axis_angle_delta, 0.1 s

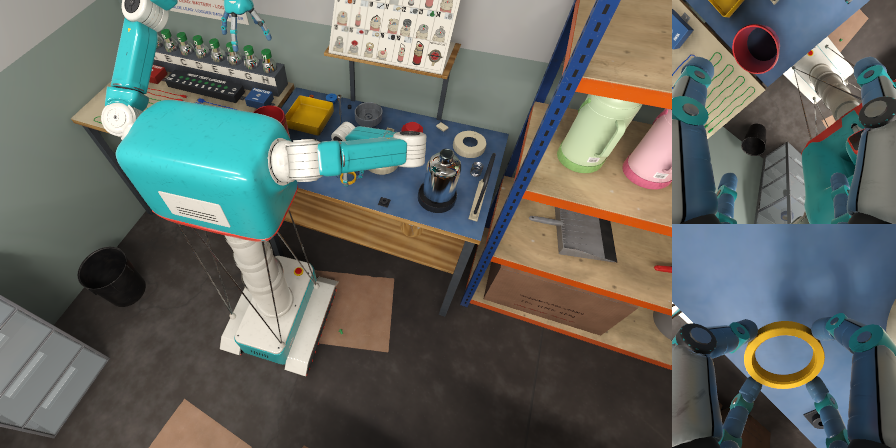R 348 -270 818, 1 -1 -100, 14 -99 1, 59, tips 0 -36 123, 37 0 123, 0 37 123, -37 0 123. L 377 33 1340, -1 0 -100, 0 -100 0, 126, tips 0 73 123, 73 0 123, 0 -73 123, -73 0 123. Base. Camera -633 -616 2019, 52 22 -82, 30 -95 -6

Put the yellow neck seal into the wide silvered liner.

right position: -0.3 -3.8 4.6; rotation: -0.01 0.00 -1.00 10.6; gripper: 5.7; thumb: 0.0 0.1 0.0; index: -0.1 0.0 0.0; middle: 0.0 -0.1 0.0; ring: 0.1 0.0 0.0
left position: 0.0 0.0 0.0; rotation: 0.13 -0.99 -0.02 0.1
base: 0.0 0.0 0.0
